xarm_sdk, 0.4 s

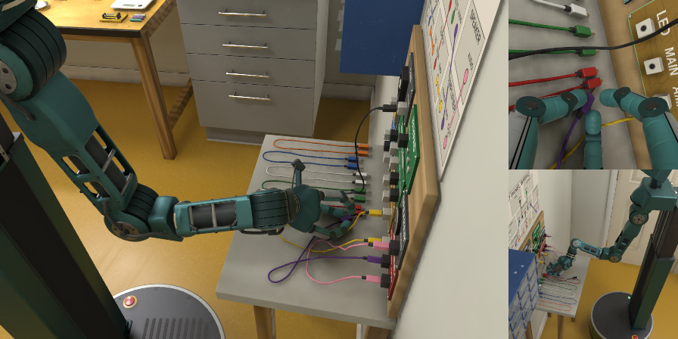R 577 61 21, 82 23 -53, 49 -76 42, 17, tips 0 -17 152, 15 9 153, -15 8 153. Camera 447 -539 746, -6 72 -69, 100 3 -6
arm.set_servo_cartesian([577.5, 60.7, 21.1, 141.3, -47.4, 63.1])
arm.set_gripper_position(99)
arm.move_thumb(0.0, -17.0, 152.4)
arm.move_index(14.8, 8.5, 152.6)
arm.move_middle(-14.5, 8.4, 152.5)

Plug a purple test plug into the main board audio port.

arm.set_servo_cartesian([576.3, 60.3, 14.1, 141.4, -47.4, 63.0])
arm.set_gripper_position(75)
arm.move_thumb(0.0, -17.4, 152.6)
arm.move_index(10.0, 6.0, 152.5)
arm.move_middle(-14.7, 8.3, 152.5)
